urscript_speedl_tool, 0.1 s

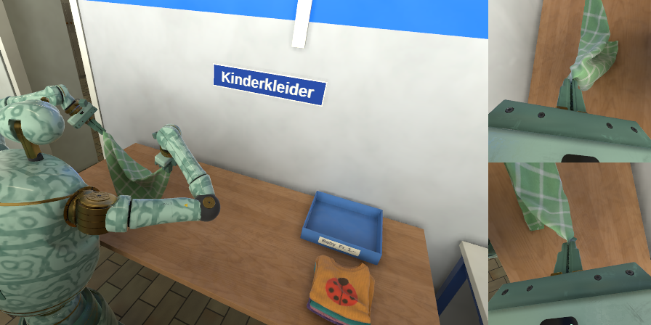R -271 627 974, -16 91 37, 50 -25 83, 2. L -587 539 1115, 62 77 14, -43 48 -76, 2. Base. Camera 1665, 3 51 86, 100 -6 0

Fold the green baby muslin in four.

speedl(in_tool([0.037, 0.051, -0.137, -0.06, 0.22, -0.13]), a=5) # right
rq_move(251) # right
speedl(in_tool([0.005, -0.042, -0.061, -0.02, 0.08, -0.05]), a=5) # left
rq_move(255) # left
set_base([0.000, 0.000, 0.00])
